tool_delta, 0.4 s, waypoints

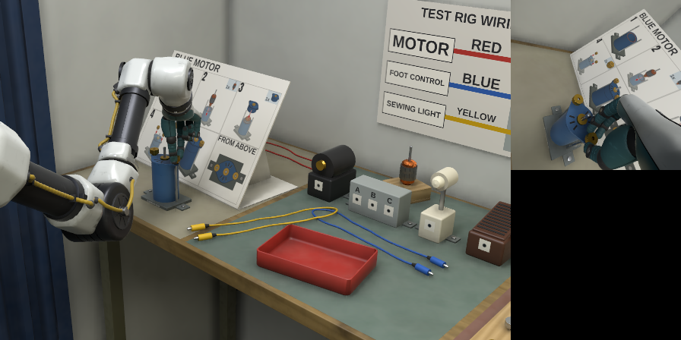R -163 497 1306, 1 100 0, 1 0 100, 12, tips 16 32 124, 23 59 125, 6 59 125, -10 41 58, -22 41 52. Base. Camera 1477, 1 38 93, 100 -2 0

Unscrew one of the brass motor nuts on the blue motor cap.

R500500500500501486488t498510497i499496498m500497499r500501498l500501499 B500500500
